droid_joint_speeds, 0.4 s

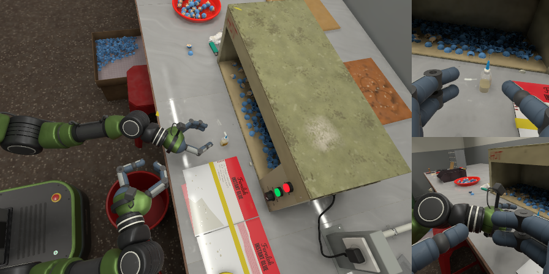R joints 3 37 82 91 -104 32, 705 -20 206, 50 86 -12, 87 -50 0, 23, tips 0 -21 129, 12 20 130, -12 20 130. L joints -9 38 68 44 -40 59, 893 72 94, 95 8 -31, 9 -100 0, 50, tips 0 34 145, 12 -33 147, -12 -33 147. Torso joints 390. Camera 745 -229 793, 19 38 -90, 96 -25 10

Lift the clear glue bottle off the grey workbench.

[0.00, 0.02, 0.03, 0.01, 0.00, 0.05, 0.81, 0.000, 0.000, 0.000, 0.000, 0.000, 0.000, 0.000, 0.000, 0.000, 0.00, 0.01, 0.04, -0.05, -0.04, 0.06, 0.60, 0.000, 0.000, 0.000, 0.000, 0.000, 0.000, 0.000, 0.000, 0.000, -0.073]
